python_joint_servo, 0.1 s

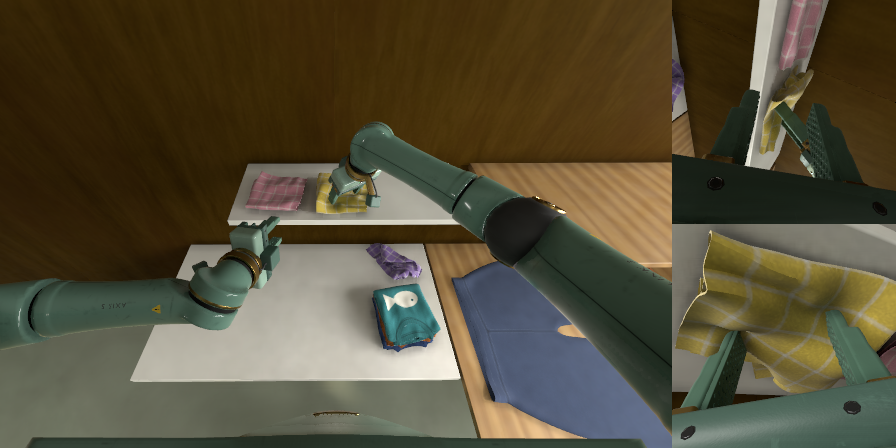R joints 68 6 -69 52 79 -77 31, 620 -20 1179, 35 24 -90, -56 83 0, 64. L joints 52 47 -91 126 5 -80 26, 458 131 1216, 91 -21 -37, 37 -2 93, 38. Torso joints 608. Base. Head 0 48. Camera 92 0 1645, 67 0 -74, 0 -100 0
right.servo_j([1.184, 0.096, -1.198, 0.908, 1.372, -1.343, 0.540])
right.gripper.move(0.064)
left.servo_j([0.913, 0.825, -1.584, 2.204, 0.088, -1.400, 0.450])
left.gripper.move(0.038)
torso.move(0.608)
base.move(0.000, 0.000, 0.000)
head.move(0.002, 0.836)

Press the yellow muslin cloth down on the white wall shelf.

right.servo_j([1.179, 0.099, -1.222, 0.943, 1.310, -1.369, 0.737])
left.servo_j([0.914, 0.824, -1.583, 2.202, 0.090, -1.399, 0.449])
